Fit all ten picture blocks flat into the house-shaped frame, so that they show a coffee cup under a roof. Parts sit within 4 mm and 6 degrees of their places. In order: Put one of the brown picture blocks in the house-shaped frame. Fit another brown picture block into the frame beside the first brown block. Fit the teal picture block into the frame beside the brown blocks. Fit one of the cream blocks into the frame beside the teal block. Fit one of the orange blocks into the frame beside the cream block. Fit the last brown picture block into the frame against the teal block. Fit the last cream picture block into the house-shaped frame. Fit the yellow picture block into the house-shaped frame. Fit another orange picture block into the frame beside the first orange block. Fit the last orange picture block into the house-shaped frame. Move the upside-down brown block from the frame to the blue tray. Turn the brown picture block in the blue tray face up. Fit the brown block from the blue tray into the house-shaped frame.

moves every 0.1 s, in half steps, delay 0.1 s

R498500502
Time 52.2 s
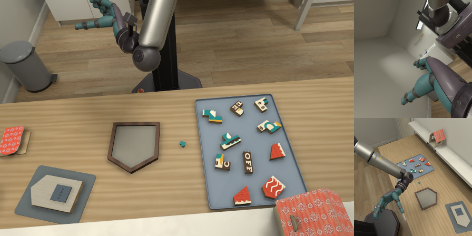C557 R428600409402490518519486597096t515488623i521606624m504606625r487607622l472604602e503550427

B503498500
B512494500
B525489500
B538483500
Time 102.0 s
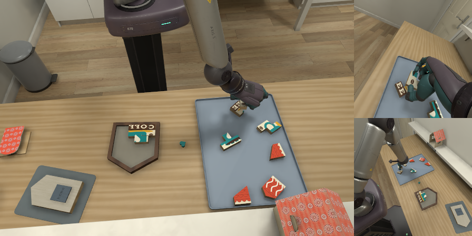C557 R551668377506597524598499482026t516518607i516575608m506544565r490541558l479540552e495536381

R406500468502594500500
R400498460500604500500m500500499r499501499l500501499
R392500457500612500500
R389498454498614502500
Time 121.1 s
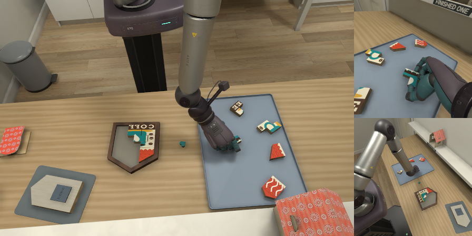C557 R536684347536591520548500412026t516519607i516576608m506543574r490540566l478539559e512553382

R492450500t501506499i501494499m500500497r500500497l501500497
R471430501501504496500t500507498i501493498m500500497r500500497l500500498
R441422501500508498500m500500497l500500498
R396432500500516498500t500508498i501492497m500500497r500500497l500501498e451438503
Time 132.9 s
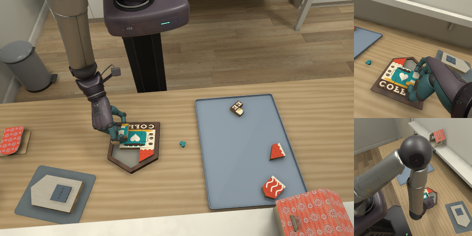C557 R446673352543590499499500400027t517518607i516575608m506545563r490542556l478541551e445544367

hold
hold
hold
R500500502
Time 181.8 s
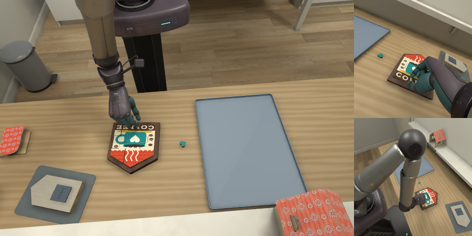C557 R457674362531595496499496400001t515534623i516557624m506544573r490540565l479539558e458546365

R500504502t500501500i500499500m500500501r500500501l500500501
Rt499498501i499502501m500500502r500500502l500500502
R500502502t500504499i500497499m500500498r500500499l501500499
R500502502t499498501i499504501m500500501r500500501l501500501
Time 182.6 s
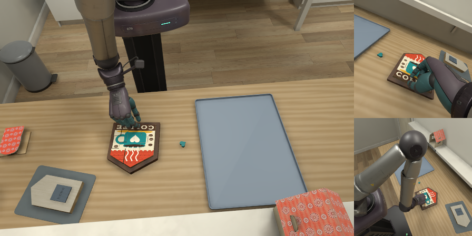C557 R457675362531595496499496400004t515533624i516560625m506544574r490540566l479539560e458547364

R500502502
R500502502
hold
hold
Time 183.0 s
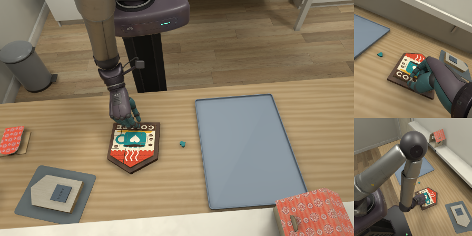C557 R457675362531595496499496400004t515533624i516560625m506544575r490540566l479539560e458548364

hold
R498504500
R498508498
R498510498
R498508500
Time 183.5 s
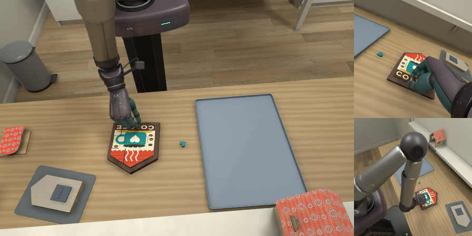C557 R457676361531595496499496400004t515533624i516560625m506544575r490540566l479539560e458548363

R498506502
R500504502
R499504504
hold
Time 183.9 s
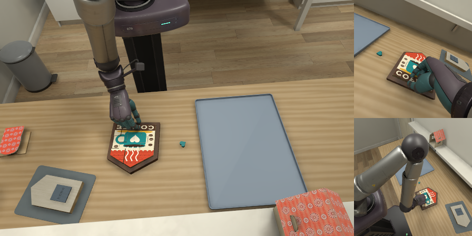C557 R457677361531595496499496400004t515533624i516560625m506544575r490540566l479539560e457550363

R499500506
R499498506
hold
R499500506
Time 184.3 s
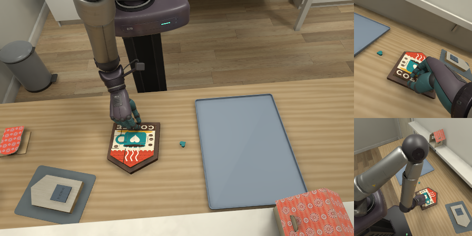C557 R457677362531595496499496400004t515533624i516560625m506544575r490540566l479539560e457550363

R499500504
hold
hold
R502496500
R502494498
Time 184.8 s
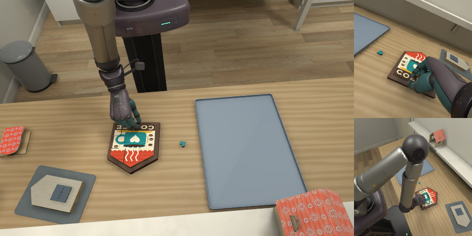C557 R457677362531595496499496400004t515533624i516560625m506544575r490540566l479539560e457550362

R503494493
R500496488
R500498488
R500500492
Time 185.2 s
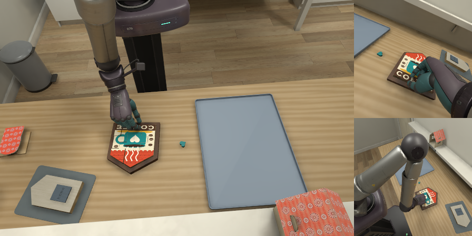C557 R458677361531595496499496400004t515533624i516560625m506544575r490540566l479539560e458549363

R499502496
R500504500
R500504502
R500504502
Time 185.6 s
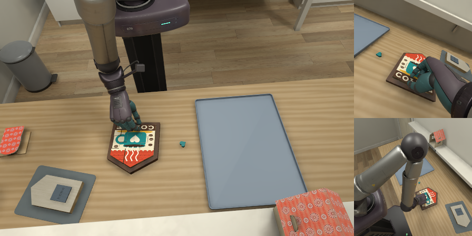C557 R458677360531595496499496400004t515533624i516560625m506544575r490540566l479539560e458549363

R500504502
hold
hold
hold
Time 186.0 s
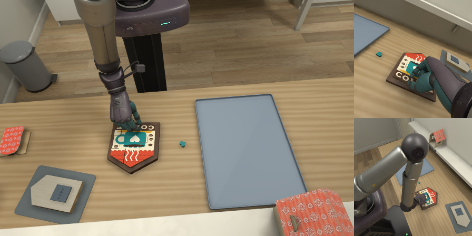C557 R458677360531595496499496400004t515533624i516559625m506544575r490540566l479539560e458550363

Ri500502500
R499502504502500502500
hold
R499502504i499502501
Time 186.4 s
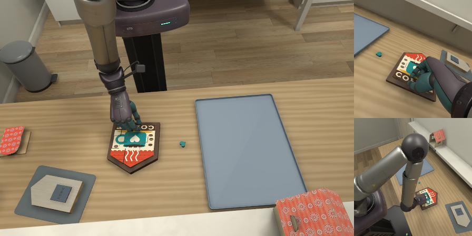C557 R458678360531595496499496400004t515533624i516559625m506544575r490540566l479539560e458550363

R499502504i499502501
R499504504
R499504506i499503501
hold
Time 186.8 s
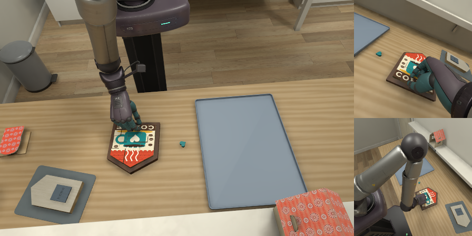C557 R458677360530595496499496400004t515533624i516559625m506544575r490540566l479539560e458550363

hold
Ri499504501
hold
Ri499505501
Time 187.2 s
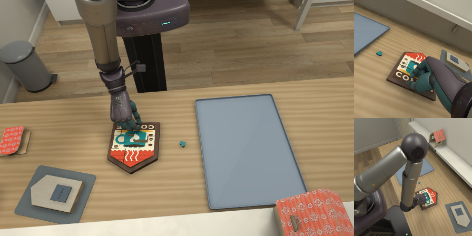C557 R458678360530595496499496400003t515533624i516559625m506544575r490540566l479539560e458550363

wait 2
Ri499506501
R500502500
R498500500
R498498498
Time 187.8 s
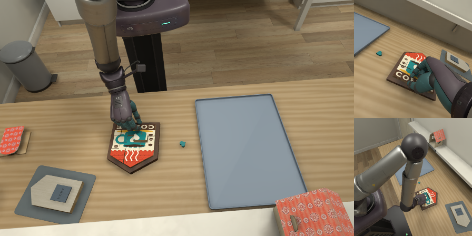C557 R458678360530595496499497400004t515533624i516560625m506544575r490540566l479539560e458550363

hold
R498498500i499504501
R500496500
R500496502i499503501
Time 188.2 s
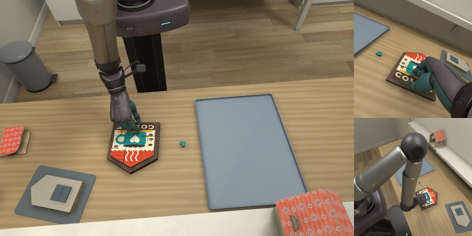C557 R457677360530595496499497400005t515533624i515562626m506544575r490540566l479539560e458549363

Ri500501501
R499496504i501497500
Ri501496499
hold
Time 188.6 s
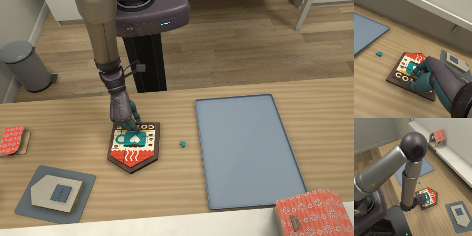C557 R458677360530595497499497400006t515533624i515564627m506544575r490540566l479539560e458549363

R500498502
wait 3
R500500502
R500502502
R500504502
R500504502
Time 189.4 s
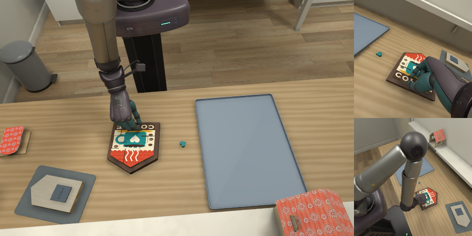C557 R458677360530595497499497400004t515533624i516561626m506544575r490540566l479539560e458548363

R500504502
R500504502
hold
hold
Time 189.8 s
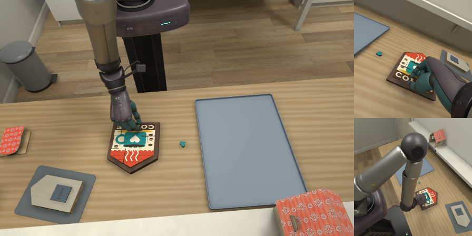C557 R458677360530595497499497400004t515533624i516560626m506544575r490540566l479539560e458549363

hold
Rt500505500i500495500
hold
Rt500505500i501495500
Rt499505500i500499500
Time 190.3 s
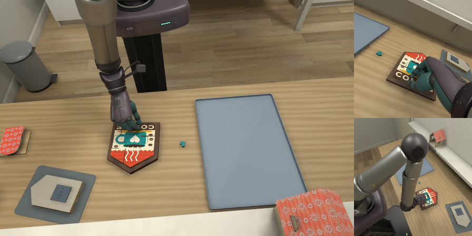C557 R458678360530595496499497400000t515536625i516558626m506544575r490540566l479539560e458550363

R500502502t499502499i500497499
Rt500506498i501492498m500500498r500500499l500500499
Rt500509496i502489496m500500497r500500497l501500497
Rm500500497
Rm500500497r500500497l501501497
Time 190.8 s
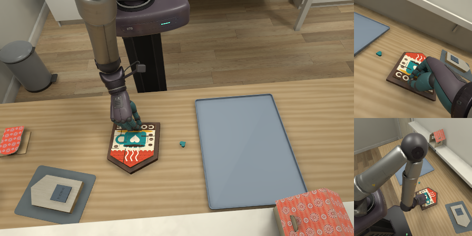C557 R458678360530595497499497400000t516537625i516557626m506544572r490540564l479539558e458550363

Rm500500497r500500497l501500497
Rm500500497r500500497l500500498
Rm500500497r500500497l500500498
R500502502
Rm500500497r500501497l500501498
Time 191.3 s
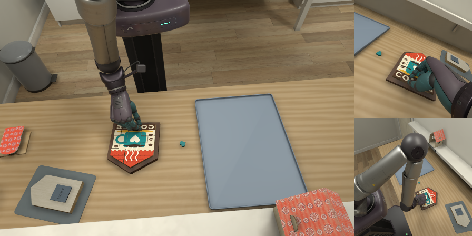C557 R458678360530595496498497400000t516537624i516557626m506544567r490540559l479539554e458550363

hold
Rm500500497l500501498
hold
Rm500501498r499501499l500501499
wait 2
R500500502r500502499
R500498502
R500496502
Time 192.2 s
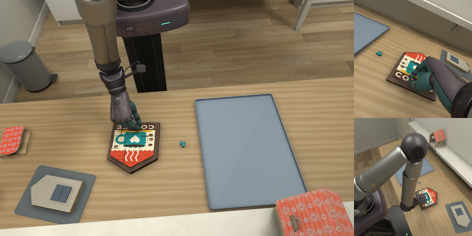C557 R458678360530595496499497400000t516537624i516557626m507545563r490542556l478541551e458550363

R500494502t500508498i501491497
R500492502t500506498i501493498m500500501r500499501l501500501
R500490502t500505498i501494498m500499503r500499503l501499502
R500488502r500499503l501499503e507490505
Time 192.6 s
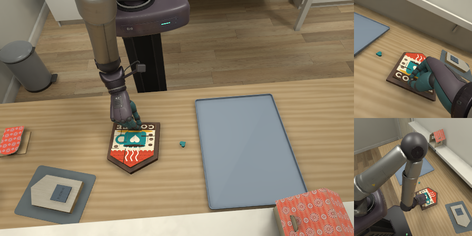C557 R458677360530595497499497400000t515536625i516557626m507545563r490543556l478541551e458549363

R500486502t500505499m500499503e507488505
R500486502e507486507
R500484500e504482509
R498482500m500500501r500499501l500500501e502482511
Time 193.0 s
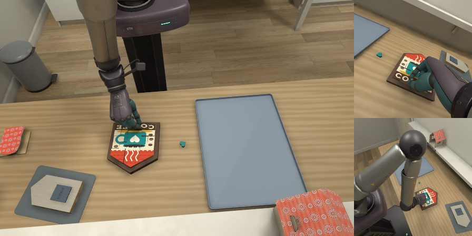C557 R458675360530595497499497400000t515536625i516556626m507544567r490542559l479540554e459547364

R498480502
R498480502
R500482502
hold
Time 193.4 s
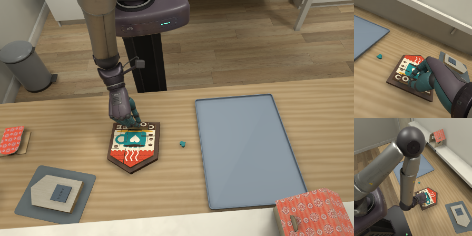C557 R458673360530595496499497400000t515536625i516556626m507544568r490541560l478540555e459544366

hold
hold
hold
R512486502
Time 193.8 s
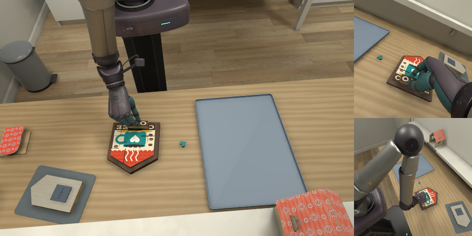C557 R458671360530595497499497400000t515536625i516556626m507544568r490541560l478540555e459542367

R528474501500506498500
R565470502500524498500
R597476504501546496500e607466535
R619484507501562496500e652476545
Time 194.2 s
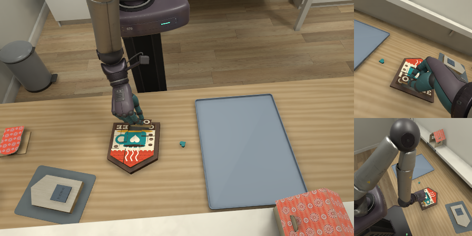C557 R463668360531595495493497400000t515536625i516556626m507544568r490541560l478540555e462539369

R622490509501570496500e668480561
R620494511499574496500t501507498i501494498e663480576
R616496512499576496500t501508498i501493498m500500499l500500499e648480587
R614498512499576496500i501492497r500501499e631482594
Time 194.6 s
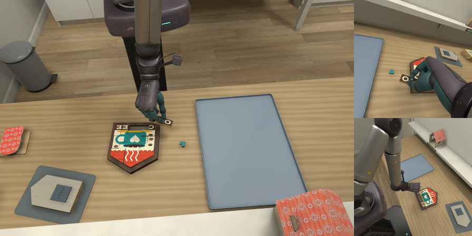C557 R482667359529594484458497409000t515536625i516556626m507544568r490541560l478540555e485535376

R614500512499578496500t501510497i501491497m500501498r500501498l500500498e611484591
R620502511499578496500i501490497m500500497r500501498l501501498e575496563
R624502512499580496500m500500497r500501498e539512522
R628504512499582496500m500501498r500501498l500501498e519532487
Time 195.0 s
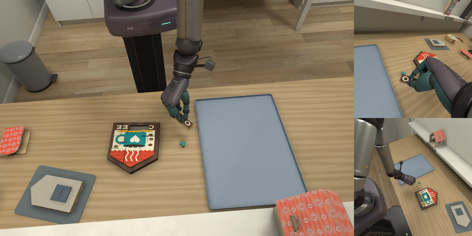C557 R500666359522593472426497433000t514536625i516556626m507544565r490542558l479541553e503533390

R634510511500590498500m500501498e526556472
R644516511500596498500
R638528514502586498500
R621538515502568498500
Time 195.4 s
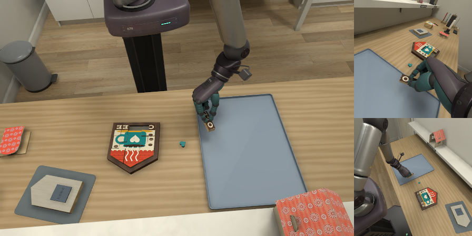C557 R520668360508593463404498473000t514536625i516556626m507545563r490543557l478542551e508539387

R581544512502542498500
R546546507500522500500
R518540501
R504532501t501507498i501493498
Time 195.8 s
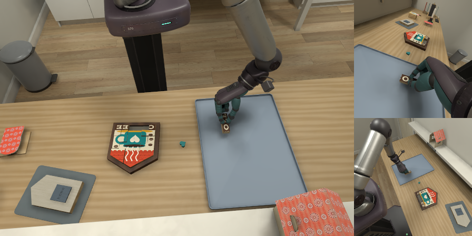C557 R533675361499593463400497497000t514536625i516556626m507545563r490543557l478542551e515553385

R500524500t501506498i501495498m500499502r500500501l501499501
R500516502500500498500m500499503r500499502l501499502
R498510502m500499504r500499503l501499503
hold
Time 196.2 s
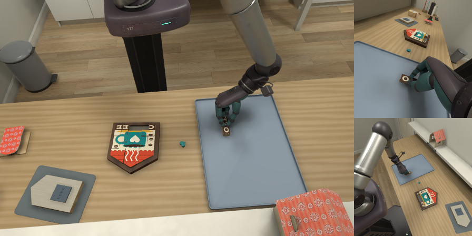C557 R534679361499593463400498498000t514536625i516556626m507544565r490542558l479541552e517557385

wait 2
R498500500t501504499i501495499m500500501r500499501l500500501
Rt501497500i500503500m500500502r500500502l500500502
R498498500t500488500i499512500m500498504r500500502l500499504
R498496500t500484500i499516499m499500506r500500502l500499504
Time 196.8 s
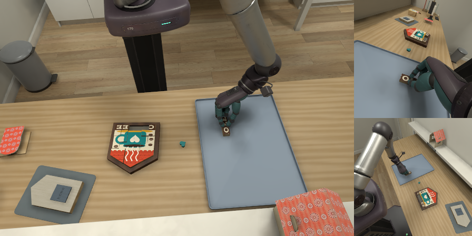C557 R534679361499593463400498498000t515537624i516557626m507544568r490541561l479540555e517557385

R498486502t500486500m500500502r500500502l500499503
R498474502t500493500m500500502
R498458502t500498500m500500502r500500502
R498448502
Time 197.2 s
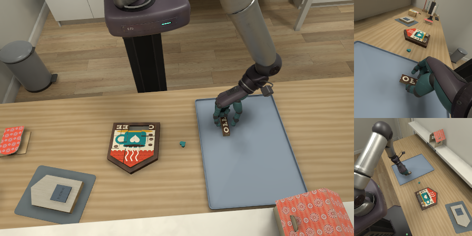C557 R534678361499593463400498498022t515521624i515573625m506543573r490541563l478539559e517556385

R498456502
Rr500499501
R498486502
Rr500499501
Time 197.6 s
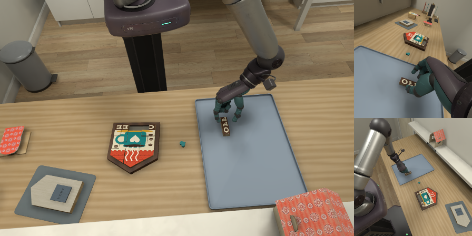C557 R534671361499593463400498498023t515520624i515573625m506543575r490541565l478539559e515551386

hold
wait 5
R496498501
hold
hold
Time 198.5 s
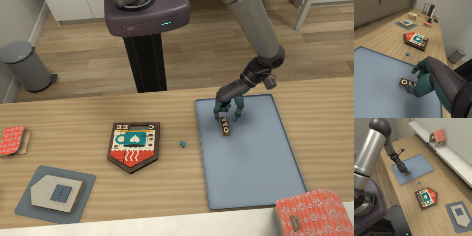C557 R534671361499593463400498498023t515521624i515573625m506543575r490540566l478539559e514551386

hold
hold
R495498503503472493500t500503500i500499500
R493500507507440487500t500507499i500494499m500500498r500500498l501500499
R490500508509412485500t500502500i500499500m500501500r499500500l501500500
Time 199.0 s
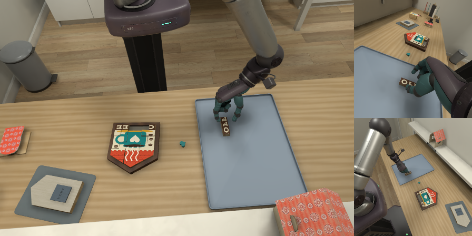C557 R534671361502593464400499492021t515522624i515573625m506543574r490540566l478539559e514550386

R490500510508398489500t500498500
R494500511504394499500m500500501r500500501l500500501
R496500509498392508500
R498500512493392517500
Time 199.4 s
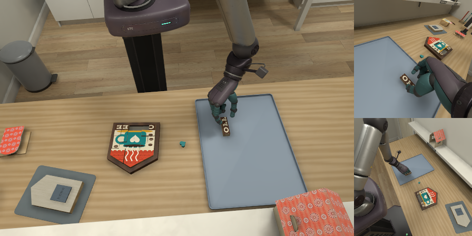C557 R533671362523594474418505444021t515522624i516572625m506544574r490540566l479539559e510542388

R498498510489394526500
R500500510483398535500
R502500511478400541500
R504500513474404548500
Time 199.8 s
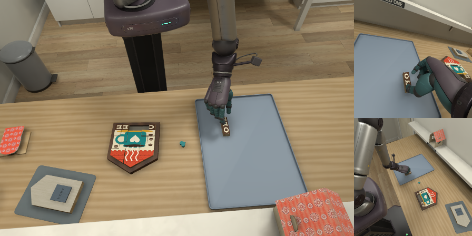C557 R533671364522596482460492409021t515522624i516572625m506543574r490540566l479539560e512539392

R504500513472408552500
R504500513469410557500
R504500513466414559500
R504500513466414561500
